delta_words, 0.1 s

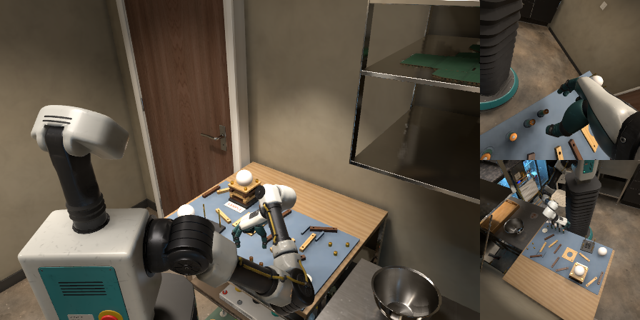R -2 861 950, -1 100 -1, -98 0 19, 76, tips 15 0 124, 24 90 126, 6 93 125, -10 40 66, -21 39 60. Base. Camera 983, -2 48 87, 100 5 0

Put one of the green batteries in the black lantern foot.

R left 1 down 34 tipaway 0 close 22t500513500i500489500m500488500r500500500l500500500 B500500500
